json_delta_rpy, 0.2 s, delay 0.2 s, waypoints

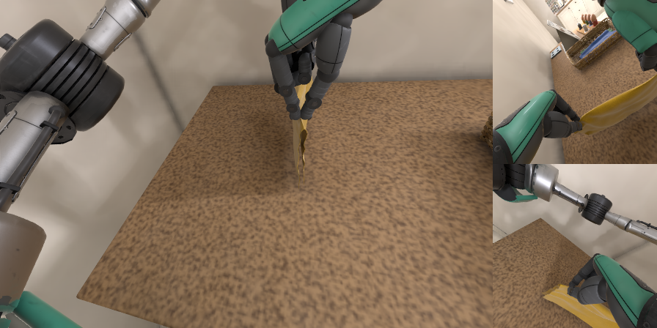R 465 67 947, 0 0 -100, -15 99 0, 0, tips 15 40 125, 16 52 126, 6 45 62, -10 43 56, -22 42 51. L 659 99 948, 0 0 -100, -16 99 0, 0, tips 14 -40 126, 16 -53 126, 7 -45 63, -10 -43 56, -22 -42 51. Base. Head 22 28. Camera 243 34 1095, 59 33 -74, 35 -93 -14

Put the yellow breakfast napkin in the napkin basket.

{"right": {"thumb": {"thumb_x": 1.2, "thumb_y": 12.4, "thumb_z": -3.9}, "index": {"index_x": 1.6, "index_y": -10.3, "index_z": -3.5}, "middle": {"middle_x": 0.0, "middle_y": -0.1, "middle_z": 0.2}, "ring": {"ring_x": -0.1, "ring_y": 0.3, "ring_z": -0.2}, "little": {"little_x": 0.4, "little_y": -0.3, "little_z": 0.3}}, "left": {"position": {"x": 0.9, "y": 1.0, "z": -0.9}, "thumb": {"thumb_x": 2.0, "thumb_y": -15.0, "thumb_z": -4.1}, "index": {"index_x": 2.8, "index_y": 14.1, "index_z": -4.7}, "middle": {"middle_x": 0.0, "middle_y": 0.0, "middle_z": -0.1}, "ring": {"ring_x": 0.3, "ring_y": -0.1, "ring_z": 0.0}, "little": {"little_x": 0.6, "little_y": 0.6, "little_z": 0.6}}, "base": {"forward": -2.9, "left": -9.6, "turn_left": 0.0}, "head": {"pan": -0.1, "tilt": 0.0}}
